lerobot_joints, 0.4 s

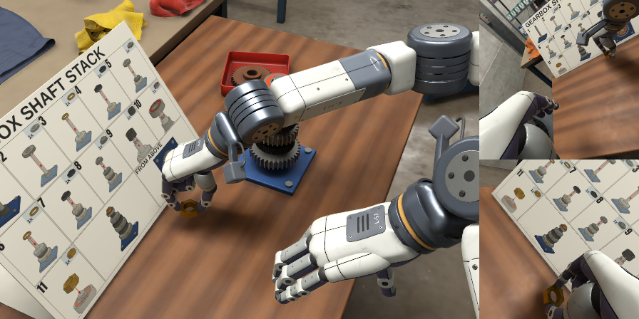R joints 79 13 -80 50 -125 58 -142, 775 -91 783, 0 0 -100, 100 7 0, 13, tips 15 27 124, 16 66 125, 6 44 63, -9 41 57, -21 40 51. L joints 75 36 -58 115 52 -102 64, 543 121 929, 0 0 -100, -100 0 0, 96, tips 15 12 123, 21 -106 124, 4 -106 125, -13 -107 122, -28 -104 102. Torso joints 547. Base. Camera 600 469 1435, 11 -72 -69, -99 -16 0
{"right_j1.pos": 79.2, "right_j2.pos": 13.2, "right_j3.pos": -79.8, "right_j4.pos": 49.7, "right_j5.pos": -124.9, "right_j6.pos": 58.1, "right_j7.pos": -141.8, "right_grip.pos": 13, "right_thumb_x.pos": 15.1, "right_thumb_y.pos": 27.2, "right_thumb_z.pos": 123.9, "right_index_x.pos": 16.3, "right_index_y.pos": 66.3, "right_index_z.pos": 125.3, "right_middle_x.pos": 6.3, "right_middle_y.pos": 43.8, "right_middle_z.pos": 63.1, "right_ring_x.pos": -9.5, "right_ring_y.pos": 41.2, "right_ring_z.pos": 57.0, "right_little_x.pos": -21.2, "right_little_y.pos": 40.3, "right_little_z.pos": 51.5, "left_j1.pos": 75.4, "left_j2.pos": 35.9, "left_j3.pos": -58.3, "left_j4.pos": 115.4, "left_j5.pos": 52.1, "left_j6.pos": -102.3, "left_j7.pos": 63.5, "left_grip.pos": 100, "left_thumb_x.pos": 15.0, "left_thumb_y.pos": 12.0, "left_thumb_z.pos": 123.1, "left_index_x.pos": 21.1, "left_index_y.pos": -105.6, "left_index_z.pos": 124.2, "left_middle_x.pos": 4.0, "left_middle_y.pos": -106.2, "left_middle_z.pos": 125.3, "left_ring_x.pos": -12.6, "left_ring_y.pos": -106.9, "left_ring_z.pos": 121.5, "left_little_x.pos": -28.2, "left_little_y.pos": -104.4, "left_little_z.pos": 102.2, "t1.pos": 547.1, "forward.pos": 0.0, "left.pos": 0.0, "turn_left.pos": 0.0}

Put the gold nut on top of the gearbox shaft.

{"right_j1.pos": 84.8, "right_j2.pos": 24.2, "right_j3.pos": -77.7, "right_j4.pos": 65.4, "right_j5.pos": -120.3, "right_j6.pos": 66.9, "right_j7.pos": -142.1, "right_grip.pos": 0, "right_thumb_x.pos": 16.9, "right_thumb_y.pos": 45.8, "right_thumb_z.pos": 118.3, "right_index_x.pos": 18.4, "right_index_y.pos": 47.5, "right_index_z.pos": 119.4, "right_middle_x.pos": 6.3, "right_middle_y.pos": 44.8, "right_middle_z.pos": 62.5, "right_ring_x.pos": -10.5, "right_ring_y.pos": 42.2, "right_ring_z.pos": 56.2, "right_little_x.pos": -21.2, "right_little_y.pos": 41.3, "right_little_z.pos": 50.7, "left_j1.pos": 75.4, "left_j2.pos": 36.0, "left_j3.pos": -58.3, "left_j4.pos": 115.4, "left_j5.pos": 52.1, "left_j6.pos": -102.3, "left_j7.pos": 63.5, "left_grip.pos": 100, "left_thumb_x.pos": 15.0, "left_thumb_y.pos": 12.0, "left_thumb_z.pos": 123.1, "left_index_x.pos": 21.1, "left_index_y.pos": -105.6, "left_index_z.pos": 124.2, "left_middle_x.pos": 4.0, "left_middle_y.pos": -106.2, "left_middle_z.pos": 125.3, "left_ring_x.pos": -12.6, "left_ring_y.pos": -106.9, "left_ring_z.pos": 121.5, "left_little_x.pos": -28.2, "left_little_y.pos": -104.4, "left_little_z.pos": 102.2, "t1.pos": 547.2, "forward.pos": 0.0, "left.pos": 0.0, "turn_left.pos": 0.0}
